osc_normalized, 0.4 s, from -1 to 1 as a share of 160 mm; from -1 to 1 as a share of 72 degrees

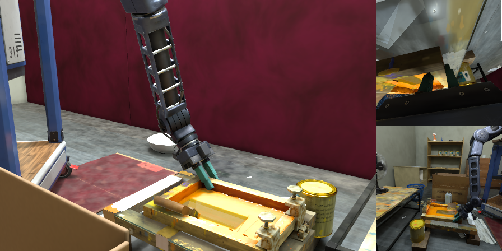R 821 -218 22, 46 -43 -78, 68 73 0, 28. Camera 638 -1156 451, 11 96 -26, 99 -12 0

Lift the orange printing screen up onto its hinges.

[0.003, -0.004, 0.021, 0.004, 0.006, 0.000, 0.74]
